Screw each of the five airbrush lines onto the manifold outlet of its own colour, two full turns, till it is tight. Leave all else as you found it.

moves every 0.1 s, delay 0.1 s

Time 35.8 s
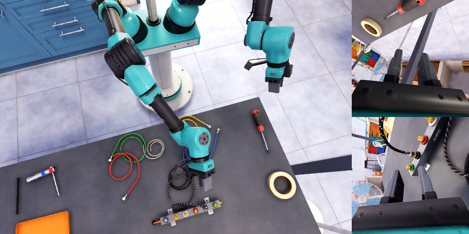C571 R524704247514542410449581530030 L596678338525585453556527578030

R478490511510519474500
R467487509511521476500
R459486507511523479500
R455487505510524480500
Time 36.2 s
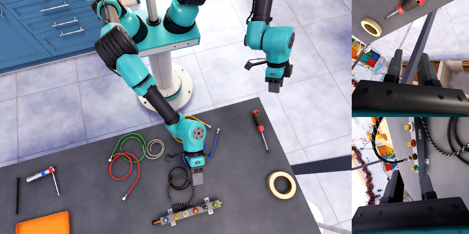C571 R512699252506551414495586551030 L596678338525585453556527578030

R455491503509525481500
R454495500509526481500
R455500497509526481500
R455502495508527481500
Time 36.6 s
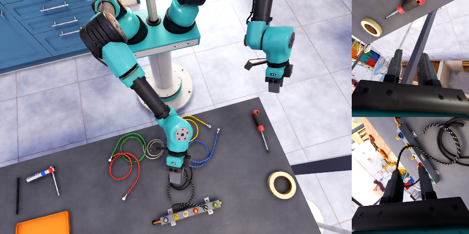C571 R493696253493562422541573555030 L596678338525585453556527578030

R457504494507527482500
R457504494506527482500
R457504494505528482500
R460505493504527483500
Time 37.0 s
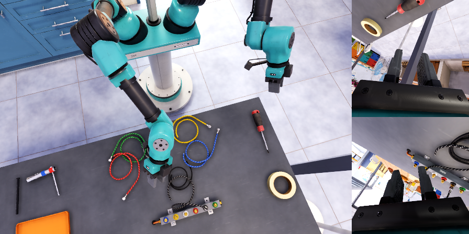C571 R471698250482574435582548532030 L596678338525585453556527578030

R461508491504527483500
R464510489504527482500
R466512486503528482500
R470514485502526483500
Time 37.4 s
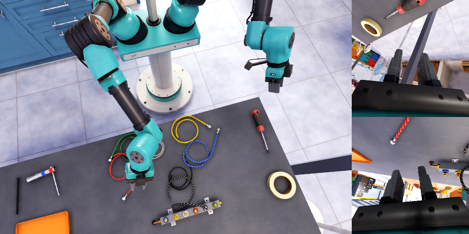C571 R456701246480582446597524501030 L596678338525585453556527578030

R472516485501524484500
R479519488500519487500
R485520492500514491500
R493516496500507495500
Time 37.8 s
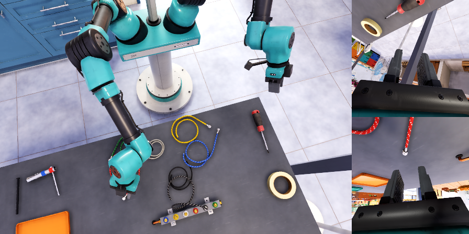C571 R445709241483587454595502469030 L596678338525585453556527578030

R497512499
R500507500
hold
R500500500
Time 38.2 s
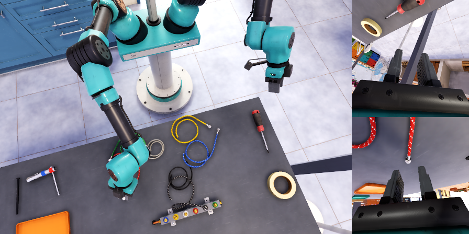C571 R444714240483588455594500465030 L596678338525585453556527578030

hold
R500500500500500500495
R499505497
R499510495499500501500
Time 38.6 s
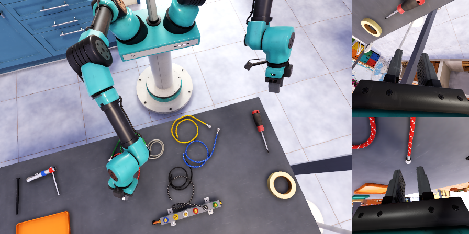C571 R444715239483587454594500465025 L596678338525585453556527578030

R498516493498500501500
R497518492
R497519493499500500500
R498515495498500501500
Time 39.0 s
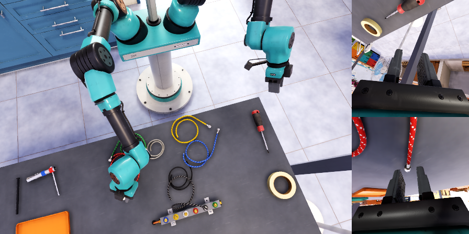C571 R443722236483586453594500465025 L596678338525585453556527578030

R499511497
R500507499500500500500
R500503500
hold
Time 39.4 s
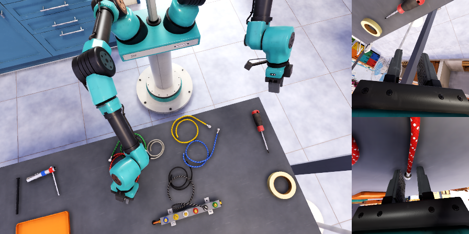C571 R442725236482586452594500465025 L596678338525585453556527578030

hold
R501501501500500500475
R501499501
hold
hold
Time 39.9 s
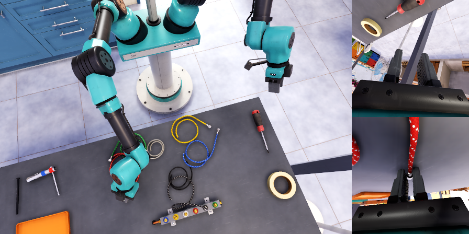C571 R443724236482586452594500465006 L596678338525585453556527578030

hold
hold
hold
R500494500
R500486501
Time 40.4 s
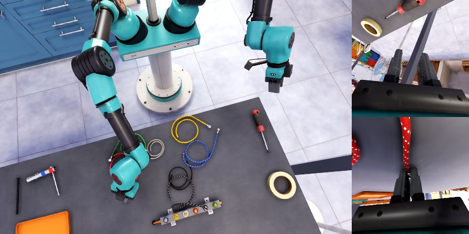C571 R443724236482586452594500465006 L596678338525585453556527578030

R500474502500497502500
R499465505500493504500
R498456512500488507500
R497450517500482511500
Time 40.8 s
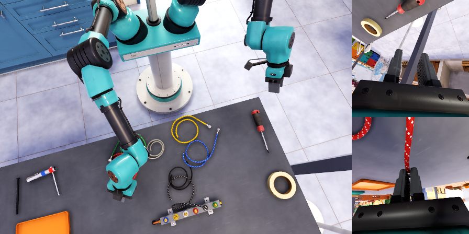C571 R442709239482585450597506475006 L596678338525585453556527578030

R497445521499478513500
R497445523498476514500
R497443523497476515500
R498443522496476515500
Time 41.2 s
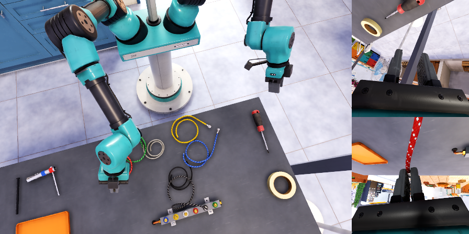C571 R441684248483579441596527508006 L596678338525585453556527578030

R498441520494477516500
R497440516493478516500
R499440511492480515500
R499437509491480516500
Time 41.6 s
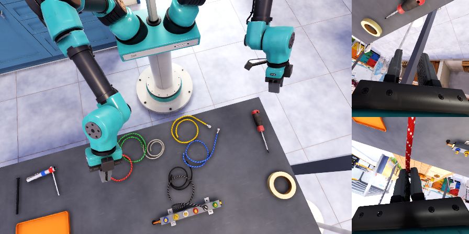C571 R440658256486568428579551534006 L596678338525585453556527578030

R500437508490481517500
R501440508489482517500
R507447508490483517500
R515457507491483518500
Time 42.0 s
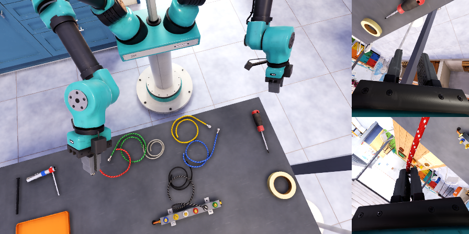C571 R442632260492553416550575543006 L596678338525585453556527578030

R529474505493481519500
R541491504495481520500
R551502503496480521500
R554506502496480520500
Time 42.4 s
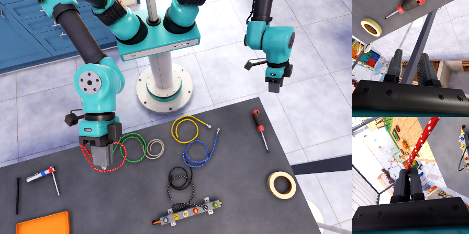C571 R459625262502545411511589545006 L596678338525585453556527578030

R556508502496480520500
R557509503495480520500
R555511503494481520500
R552514502494481521500
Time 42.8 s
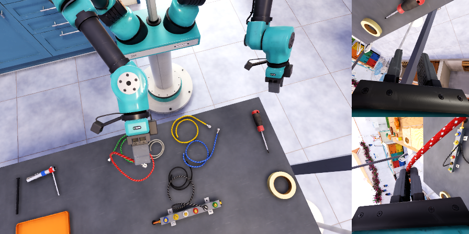C571 R483629263515541410470588536006 L596678338525585453556527578030

R541525499495483522500
R530537496496484523500
R519549492498484523500
R513557490499484523500
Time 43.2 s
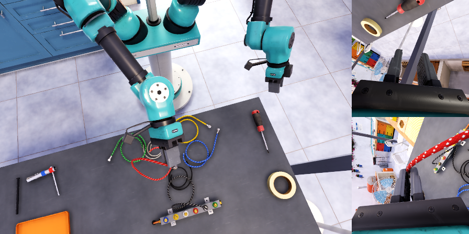C571 R498648261523544413431570517006 L596678338525585453556527578030

R510561490499484524500
R509561490499484524500
R509560490498484522500
R509560489498484521500
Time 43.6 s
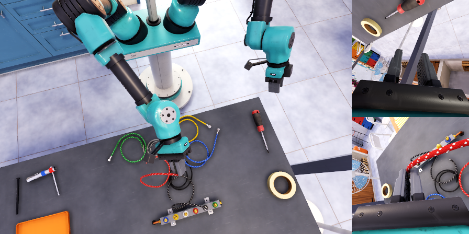C571 R502671256526550417411545499006 L596678338525585453556527578030

R511559484496484521500
R513552477494484520500
R513544469492486518500
R514537464491489515500
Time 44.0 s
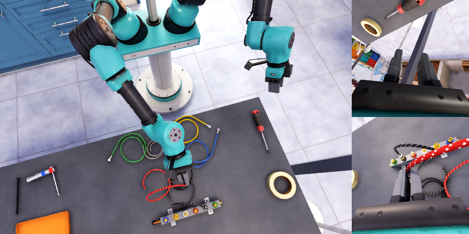C571 R507695246529552420404514475006 L596678338525585453556527578030

R513529466492492510500
R510521473494495506500
R506512482496498503500
R504506490
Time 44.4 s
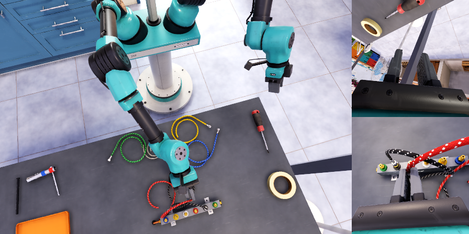C571 R512705235529549418406500466006 L596678338525585453556527578030

R501501495
hold
hold
hold
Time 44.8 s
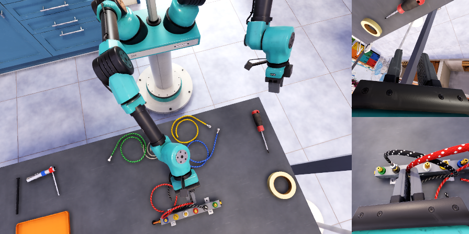C571 R512706233529548417406500466006 L596678338525585453556527578030

hold
hold
R502501497
R504503493500499500500
R506505488
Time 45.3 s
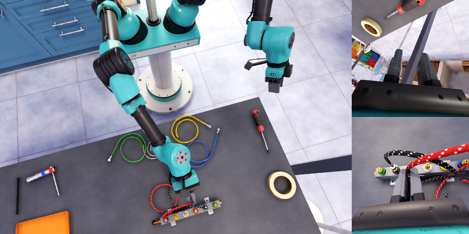C571 R513706232530548418406500466006 L596678338525585453556527578030

R507505483500499500500
R508507485500498500500
R506508488
R503506493499499500500
